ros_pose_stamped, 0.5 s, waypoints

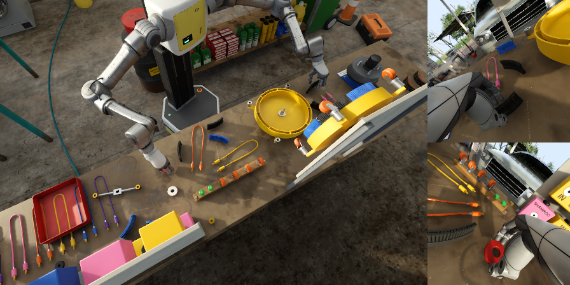R 533 -609 36, 0 0 -100, 100 -7 0, 50, tips 13 16 134, 25 82 135, 7 82 135, -11 47 60. L 791 350 42, 0 0 -100, -100 10 0, 28, tips 15 -28 135, 25 -73 135, 7 -73 135, -11 -43 71. Base. Camera 949 -706 1024, -30 32 -90, 73 68 0
right_pose: {position: {x: 0.5326, y: -0.6093, z: 0.0357}, orientation: {x: -0.730, y: -0.683, z: -0.002, w: 0.000}}
right_gripper: {position: 0.0499}
right_thumb: {thumb_x: 0.0129, thumb_y: 0.0157, thumb_z: 0.1340}
right_index: {index_x: 0.0254, index_y: 0.0816, index_z: 0.1350}
right_middle: {middle_x: 0.0070, middle_y: 0.0818, middle_z: 0.1353}
right_ring: {ring_x: -0.0111, ring_y: 0.0471, ring_z: 0.0602}
left_pose: {position: {x: 0.7906, y: 0.3502, z: 0.0421}, orientation: {x: 0.672, y: -0.741, z: 0.001, w: 0.001}}
left_gripper: {position: 0.0284}
left_thumb: {thumb_x: 0.0149, thumb_y: -0.0285, thumb_z: 0.1346}
left_index: {index_x: 0.0255, index_y: -0.0731, index_z: 0.1351}
left_middle: {middle_x: 0.0065, middle_y: -0.0730, middle_z: 0.1355}
left_ring: {ring_x: -0.0107, ring_y: -0.0433, ring_z: 0.0713}
base: {forward: 0.0000, left: 0.0000, turn_left: 0.000}

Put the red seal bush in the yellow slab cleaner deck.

right_pose: {position: {x: 0.5568, y: -0.5455, z: 0.0972}, orientation: {x: -0.730, y: -0.683, z: -0.002, w: 0.000}}
right_gripper: {position: 0.0349}
right_thumb: {thumb_x: 0.0128, thumb_y: 0.0299, thumb_z: 0.1320}
right_index: {index_x: 0.0245, index_y: 0.0752, index_z: 0.1341}
right_middle: {middle_x: 0.0069, middle_y: 0.0751, middle_z: 0.1339}
right_ring: {ring_x: -0.0111, ring_y: 0.0472, ring_z: 0.0602}
left_pose: {position: {x: 0.7903, y: 0.3496, z: 0.0414}, orientation: {x: 0.672, y: -0.741, z: 0.001, w: 0.001}}
left_gripper: {position: 0.0281}
left_thumb: {thumb_x: 0.0150, thumb_y: -0.0287, thumb_z: 0.1348}
left_index: {index_x: 0.0256, index_y: -0.0732, index_z: 0.1352}
left_middle: {middle_x: 0.0073, middle_y: -0.0729, middle_z: 0.1352}
left_ring: {ring_x: -0.0106, ring_y: -0.0433, ring_z: 0.0705}
